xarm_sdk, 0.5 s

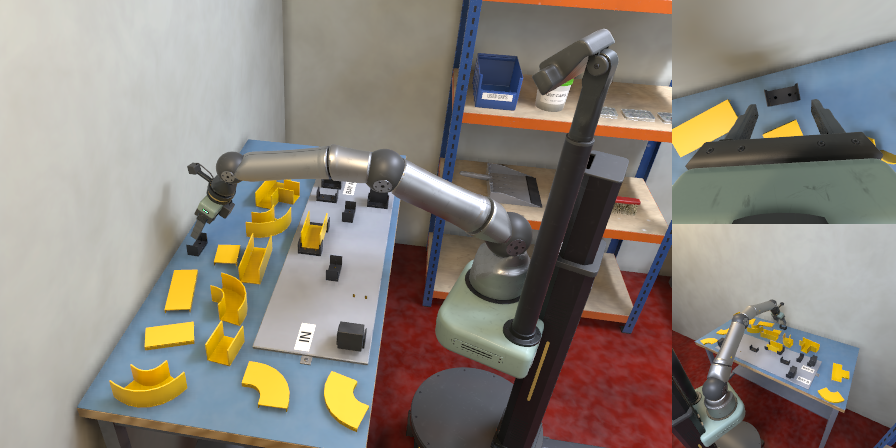R 754 323 88, 46 5 -89, 17 -98 4, 77. Base. Camera -139 1255 980, 39 -72 -58, -87 -49 3
arm.set_servo_cartesian([753.7, 323.2, 87.9, 177.6, -27.4, 11.1])
arm.set_gripper_position(597)
base.move(0.0, 0.0, 0.0)

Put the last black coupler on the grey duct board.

arm.set_servo_cartesian([781.1, 329.6, 66.3, 180.0, -28.8, 16.8])
base.move(-0.2, -0.1, 0.0)
